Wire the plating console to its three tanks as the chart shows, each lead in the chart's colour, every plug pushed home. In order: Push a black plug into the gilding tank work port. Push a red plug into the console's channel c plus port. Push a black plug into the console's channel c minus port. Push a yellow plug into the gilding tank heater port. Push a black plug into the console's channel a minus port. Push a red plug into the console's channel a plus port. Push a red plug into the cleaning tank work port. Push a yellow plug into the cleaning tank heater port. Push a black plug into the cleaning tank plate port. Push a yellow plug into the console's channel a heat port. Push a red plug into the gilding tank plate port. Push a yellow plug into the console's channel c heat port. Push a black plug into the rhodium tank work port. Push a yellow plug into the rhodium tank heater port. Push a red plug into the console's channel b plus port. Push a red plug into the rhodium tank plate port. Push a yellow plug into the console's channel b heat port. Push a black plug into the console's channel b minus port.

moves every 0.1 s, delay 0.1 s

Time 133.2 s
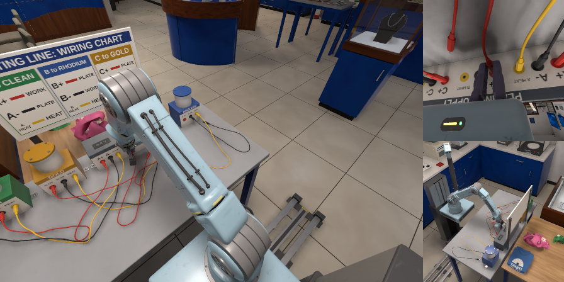C546 R405667390479595522425499434010e454559341

R495500506
R495500507
R494500508
R494500508
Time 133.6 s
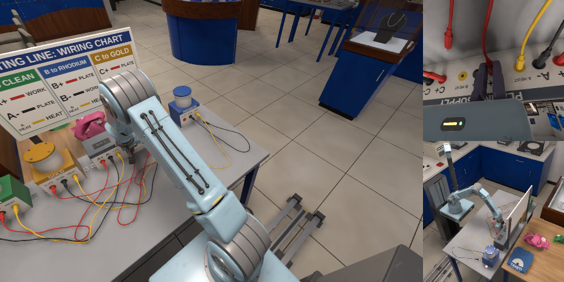C546 R403667391479595522425499434010e454560341

R495500506
hold
hold
R497500504
R499500502502500502510
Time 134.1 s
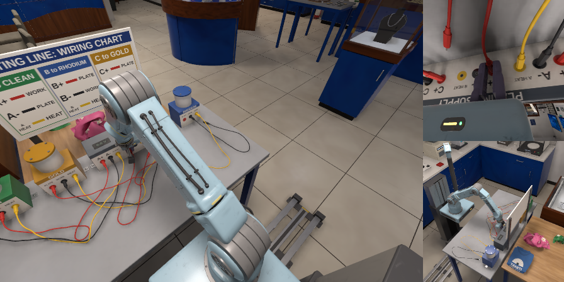C546 R403667392480596522425499434010e453560342

R499500501502500502508
hold
R501500500500500500500
R501499500
